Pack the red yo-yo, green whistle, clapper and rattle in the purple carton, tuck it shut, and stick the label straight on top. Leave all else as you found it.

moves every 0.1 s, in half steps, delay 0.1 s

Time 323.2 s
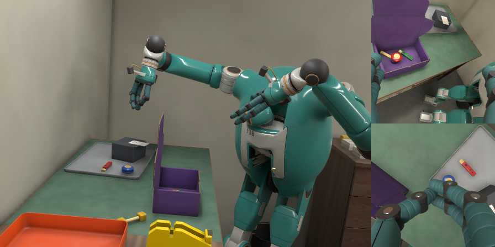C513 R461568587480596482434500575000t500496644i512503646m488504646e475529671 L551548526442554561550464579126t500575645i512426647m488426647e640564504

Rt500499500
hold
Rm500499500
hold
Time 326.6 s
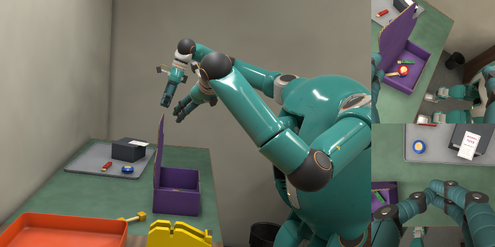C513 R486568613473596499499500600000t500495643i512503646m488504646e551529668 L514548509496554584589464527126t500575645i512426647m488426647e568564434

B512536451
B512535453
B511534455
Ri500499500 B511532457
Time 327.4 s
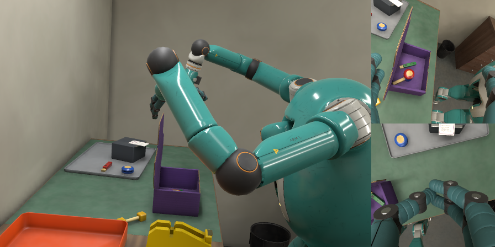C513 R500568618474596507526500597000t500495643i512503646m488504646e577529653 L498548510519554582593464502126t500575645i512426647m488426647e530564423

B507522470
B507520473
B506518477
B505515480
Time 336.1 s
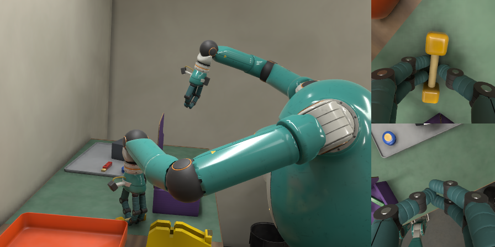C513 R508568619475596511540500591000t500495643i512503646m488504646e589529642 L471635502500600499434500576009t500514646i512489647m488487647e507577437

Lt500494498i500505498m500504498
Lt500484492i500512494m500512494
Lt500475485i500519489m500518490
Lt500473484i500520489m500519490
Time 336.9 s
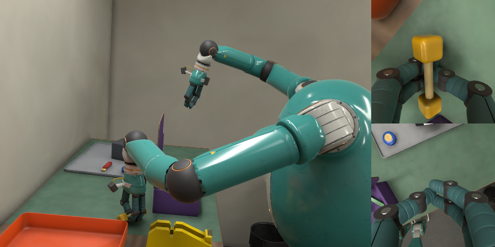C513 R508568619475596511540500591000t500495643i512503646m488504646e589529642 L471635502500600499434500575000t500501640i512498643m488497643e507577437

Lt500506505i500498503m500498503
Lt500505505
R500500500 L500496498t500503504
L499482494t500494497i500506497m500505498
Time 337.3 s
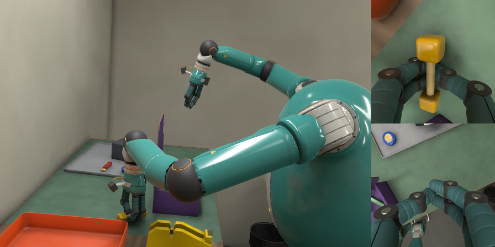C513 R508568619475596511540500591000t500495643i512503646m488504646e589529642 L471635502500600499434500575000t500505644i512497646m488496646e507577437

L496468491t500483490i500515492m500514493
L495458487500502500500t500477485i500520489m500520489
L497454478500504500500t500479487
L497444464500510500500
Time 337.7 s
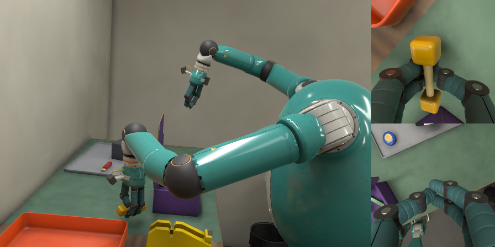C513 R508568619475596511540500592000t500495643i512503646m488504646e589529642 L470628499499600499435500576000t500500642i512499645m488498645e506574435

L501438454500516500500m500517491
L507434451500518500500
L515436453499520502500
L530446464499526502500
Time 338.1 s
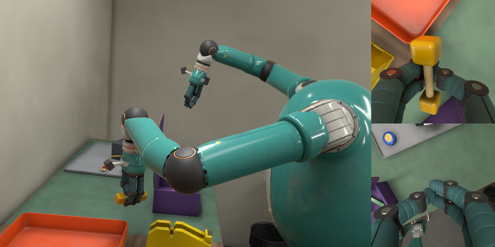C513 R508568619475596511540500592000t500495643i512503646m488504646e589529642 L471614489498600499444500583000t500500642i512499645m488499645e507567426

L547460474498532500500t500482488i500517491m500516491e508460455
L562472485498534500500e509466461
L573482495500536502500i500516491e511482469
L581488501500536502500t500483489
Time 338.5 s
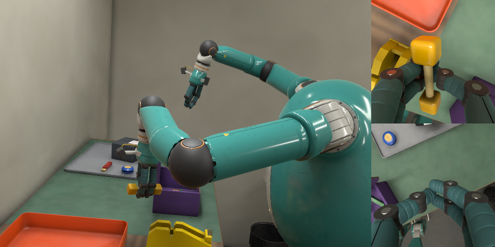C513 R508568619475596511540500591000t500495643i512503646m488504646e589529642 L482606485496600499466500594000t500500642i512499645m488499645e508559416

L580490506498536500500
Ri500501500 L572490516498538500500
Ri500501500 L564492526499538502500
Ri500500499 L555496540499536502500e482486529
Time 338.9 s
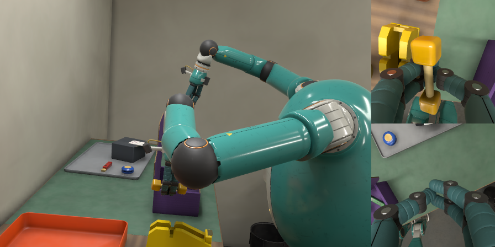C513 R508568619475596511540500591000t500495643i512503646m488504646e589529642 L499604487494600500493500600000t500500642i512499645m488499645e510558413

Ri500499500 L547498557500536502500e475484549
L533500576500536502500e470498573
L522504591498536500500e469504592
L510504601499534502500e470486600
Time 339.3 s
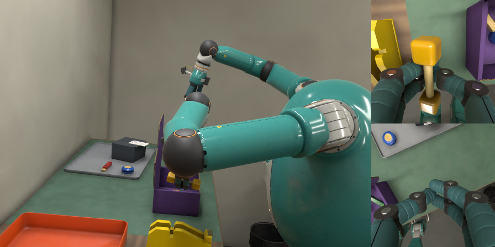C513 R508568619475596511540500591000t500495643i512503646m488504646e589529642 L507604500492600501520500598000t500500642i512499645m488499645e505557424

L502506602500532502500e478484598
L499506599500530502500
L499506599500530502500
L501506600500530502500
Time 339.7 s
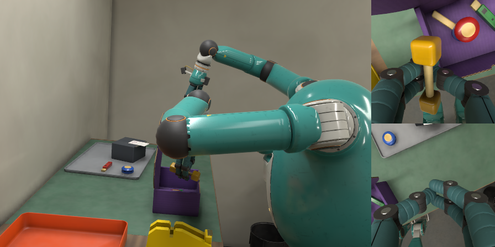C513 R508568619475596511540500591000t500495643i512503646m488504646e589529642 L508605522491600503543502590000t500500642i512499645m488499645e500555445

L501506600501532504500
L500508601501532504500
L498512595501530504500
L495524581500528502500
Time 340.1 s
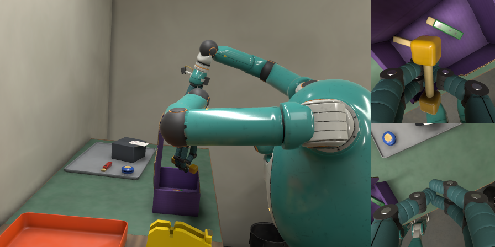C513 R508568619475596511540500591000t500495643i512503646m488504646e589529642 L508607544490599504563503578000t500500642i512499645m488499645e501554466

L493536563500522502500
L489548540
L486556520
L485562508502500501500
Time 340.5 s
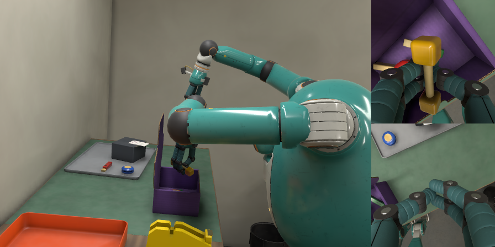C513 R508568619475596511540500591000t500495643i512503646m488504646e589529642 L506615556490599505572504569000t500500642i512499645m488499645e504556478

L486560503
L492548502
L496534501
L498526500
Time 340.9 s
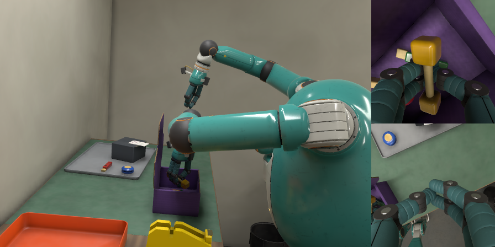C513 R508568619475596511540500591000t500495643i512503646m488504646e589529642 L504627557489599506572504569000t500500642i512499645m488499645e506563479

L500522498
hold
L500502500
Lt500482489
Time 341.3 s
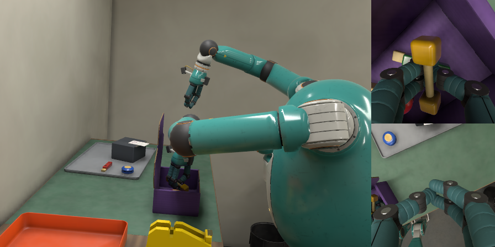C513 R508568619475596511540500591000t500495643i512503646m488504646e589529642 L504630557489599506572504569000t500500642i512499645m488499645e507565479

hold
L500500502
L498500509t500483489i500515491m500515492
L499500513t500485490i500514492m500513493
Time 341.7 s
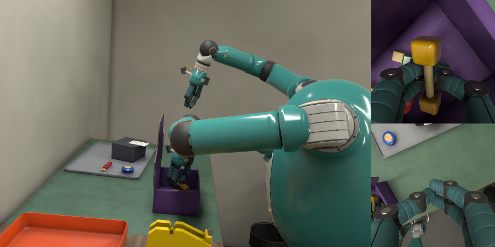C513 R508568619475596511540500591000t500495643i512503646m488504646e589529642 L504630557489599506572504569000t500500643i512499645m488499645e507565479

Rt500500501 Lt500495495i500504496m500504496
Lt500510501i500490500m500490500
L498502500t500519503i500484501m500484502
Li500484502m500484502
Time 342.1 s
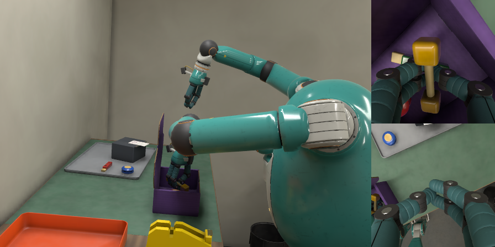C513 R508568619475596511540500591000t500496644i512503646m488504646e589529642 L504630559489599506572504569000t500505642i512495644m488495644e507565481

L500500500
Lt500508502m500493501
Lt500507501m500497500
Lt500507501i500499500m500499500
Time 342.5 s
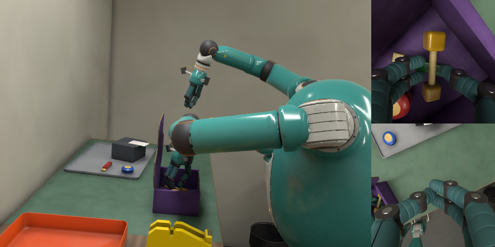C513 R508568619475596511540500591000t500496644i512503646m488504646e589529642 L503630559489599506572503569020t500518645i512482646m488481646e507564481

Lt500506502
Lt500505502
hold
hold
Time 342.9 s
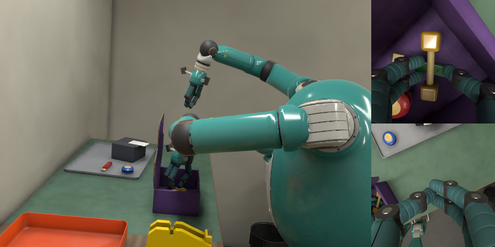C513 R508568619475596511540500591000t500496644i512503646m488504646e589529642 L503630559489599507572503569024t500521645i512481646m488480646e507564481

hold
hold
hold
hold
